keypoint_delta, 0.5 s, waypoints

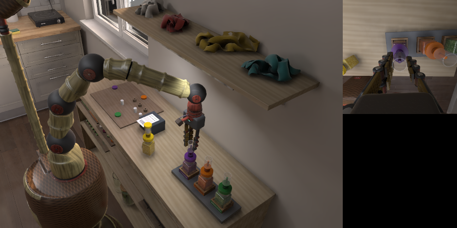R 115 892 963, 0 100 1, 60 1 -80, 31. Base. Camera 1112, 1 60 80, 100 -2 0

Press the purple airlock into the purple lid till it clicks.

R499512501506500491495500507 B500500500
